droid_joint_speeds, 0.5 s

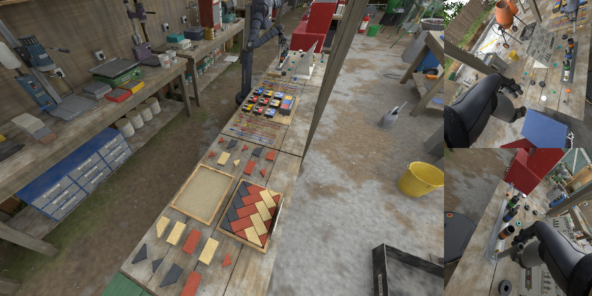R joints -7 41 5 136 74 -92 -38, 322 -218 247, 0 -1 -100, 27 96 -1, 11, tips 15 32 124, 25 57 126, 7 58 125, -10 41 57, -22 41 51. L joints 18 80 30 97 108 -108 -29, 372 478 542, 0 1 -100, -70 71 0, 27, tips 14 -26 124, 24 -68 126, 6 -67 125, -10 -40 66, -21 -39 60. Torso joints 848. Base. Camera 699 -2432 959, -33 61 -72, 91 42 -5

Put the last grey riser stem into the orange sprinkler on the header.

[0.85, -0.16, -0.71, -0.05, -0.03, -0.17, 0.46, 1.00, 0.000, 0.000, 0.000, 0.000, 0.000, 0.000, -0.001, -0.001, -0.002, -0.001, 0.002, -0.002, 0.000, 0.000, 0.000, 0.00, -0.01, 0.01, 0.01, 0.00, -0.01, 0.01, 0.72, 0.000, 0.000, 0.000, 0.000, 0.000, 0.000, 0.000, 0.000, 0.000, 0.000, 0.000, 0.000, 0.000, 0.000, 0.000, 0.002, 0.000, 0.000, 0.000]
